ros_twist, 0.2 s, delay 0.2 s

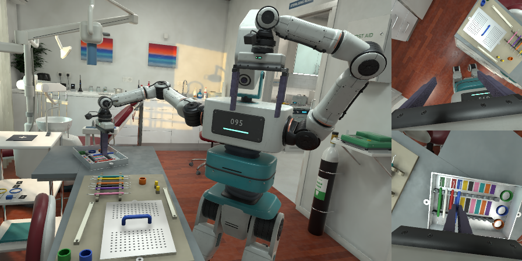R 163 -687 52, 0 -1 -100, -35 -94 1, 7. L 287 103 400, 0 0 -100, 0 -100 0, 128. Base. Camera 1075 347 497, -85 -48 -21, -50 86 9

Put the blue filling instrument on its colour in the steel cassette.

right_twist: {linear: {x: -0.001, y: 0.000, z: -0.046}, angular: {x: 0.00, y: 0.00, z: 0.00}}
right_gripper: {position: 0.000}
left_twist: {linear: {x: 0.000, y: 0.000, z: 0.000}, angular: {x: 0.00, y: 0.00, z: 0.00}}
left_gripper: {position: 0.128}
cmd_vel: {linear: {x: 0.000, y: 0.000}, angular: {z: 0.00}}
